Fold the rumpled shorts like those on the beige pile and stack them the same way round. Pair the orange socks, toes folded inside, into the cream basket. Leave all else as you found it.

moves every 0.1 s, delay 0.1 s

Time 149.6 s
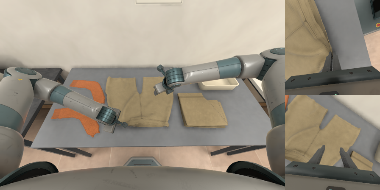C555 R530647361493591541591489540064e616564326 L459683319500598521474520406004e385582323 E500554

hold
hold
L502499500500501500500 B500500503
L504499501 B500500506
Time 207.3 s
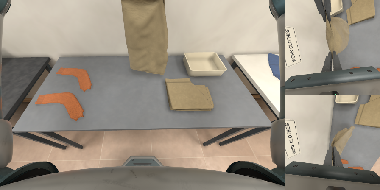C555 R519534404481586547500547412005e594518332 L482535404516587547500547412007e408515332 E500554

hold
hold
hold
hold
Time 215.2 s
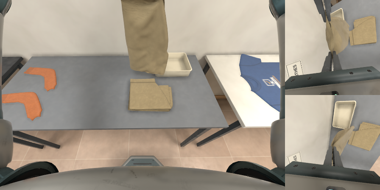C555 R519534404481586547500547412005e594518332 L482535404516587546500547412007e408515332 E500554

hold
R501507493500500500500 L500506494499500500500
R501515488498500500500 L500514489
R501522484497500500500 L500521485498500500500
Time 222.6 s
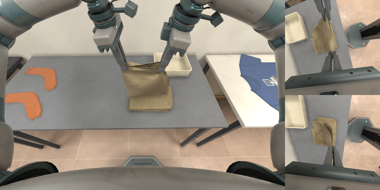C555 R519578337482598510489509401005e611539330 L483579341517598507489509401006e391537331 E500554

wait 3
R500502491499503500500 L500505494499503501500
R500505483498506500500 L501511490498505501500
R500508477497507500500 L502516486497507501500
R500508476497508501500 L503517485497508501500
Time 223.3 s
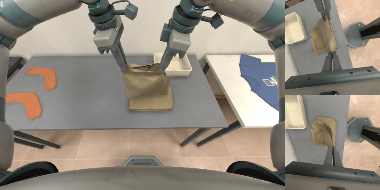C555 R519579335483598510486508401005e611539330 L483581340516599506486508401006e391538331 E500554

R501509476497508501500e503500498 L503518485497508501500
R501509476497507501500 L502518485497507500500
R501513479497505501500 L501519485496505500500
R500517482496502501500 L500519485496502501500
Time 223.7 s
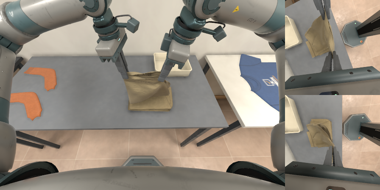C555 R519582327482598509477505403005e611539330 L484587335516599501477504403006e392543332 E500554

R500520484496501501500 L500519485496501501500
R501521485496500501500 L500519485497500501500
R501521485496500501500 L500519485497500501500
R501521486496499500500 L499520485496499501500
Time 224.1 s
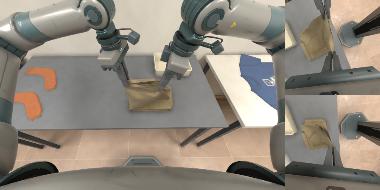C555 R519589322481598505475500403005e612544330 L484594330515599496475500403006e392548332 E500554

R501521489496499500500 L499518487
R500520492497498500500 L499517490497498501500
R500519494498498501500 L499515493498498501500
R500519495498498501500 L499515493498498501500
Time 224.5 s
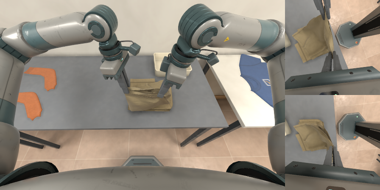C555 R519597318481598501477496403005e613550330 L484601326514599492477496403006e392552332 E500554

R501519496498498501500 L499515493498498501500
R500518496498498500500 L498514493498498501500
R500512497 L498509495
R500506498499499500500
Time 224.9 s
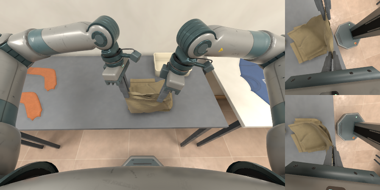C555 R519604317480598498479494402005e614556329 L483606324514599490479493402006e391556332 E500554

R500501498
hold
L500499499
hold
hold
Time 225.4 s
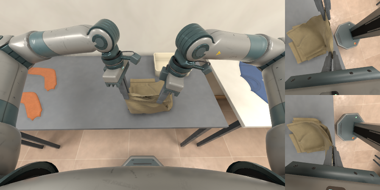C555 R519606317480598497480493402005e614558328 L483608324514599490480493402006e391557332 E500554

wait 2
R500487510502498499500 L499488509502498500500
R500476522504497499500 L499477519504496499500
R500467531505496499500 L499468526505495499500
R500465533506496499500 L499466528506495499500
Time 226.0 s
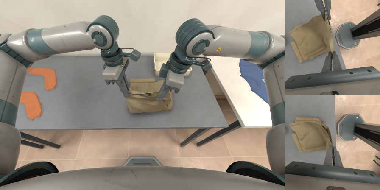C555 R519602320480598498482495402005e614555329 L483605327514599492482495402006e391555332 E500554

R500464534506495499500 L500465528506495499500
R500464534506495499500 L500465528506496499500
R500465533506495499500e494478502 L499466527506496500500
R499465532506496499500e495479502 L499467528506495500500
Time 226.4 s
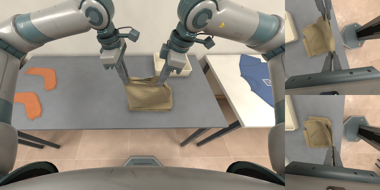C555 R519590332481598504487501401005e613548330 L483593337516599499487501401006e391547332 E500554

R499466532507497499500e496478501 L500468528506496500500
R500467531507498500500 L500469528506497499500
R500469531507498500500 L500470528507498499500
R500470530506498500500 L500471527507499500500
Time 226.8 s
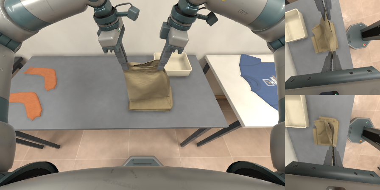C555 R519579344482598510491508401005e611540330 L483582347516598506492508401006e392540332 E500554

R500470529506498499500 L500471527507499500500e505481500
R500470529506499499500 L500471527506499500500
R500470529507499499500 L499471528506498500500
R500470529507499500500 L499471528506498499500
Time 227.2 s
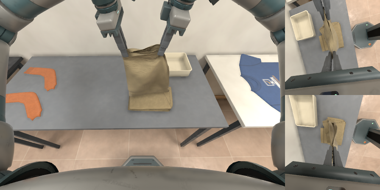C555 R519569354482597516494515401005e609534330 L483572357516598514493515401006e394534331 E500554

R500470529507499500500 L499471528507498499500
R500471528506499500500 L500473527507498500500
R500473527506499499500e493481499 L500475526506499500500
R500475527506499499500e494477497 L500476525506499500500
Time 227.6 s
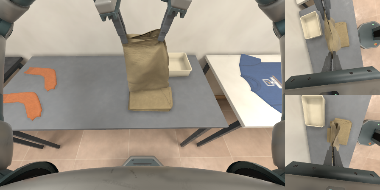C555 R519559365482596522495522402005e606529331 L483563367517596521496522403006e396529332 E500554

R501477526506499500500e495480497 L500478524505500500500
R500478525506499500500e495485498 L500479524506499500500
R500479525506500500500 L500480524506499500500
R500479525506500500500 L500480524506499500500
